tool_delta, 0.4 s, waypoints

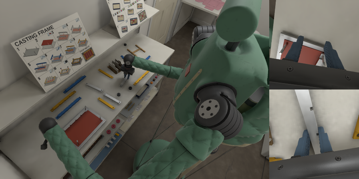R 68 1192 1092, 0 100 0, 90 0 -43, 20. L -340 1092 432, 0 100 0, -90 0 43, 46. Base. Camera 2027, 9 78 62, 99 -12 0

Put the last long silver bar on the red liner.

R501500498500500500481 L500500500500500501499 B500501500
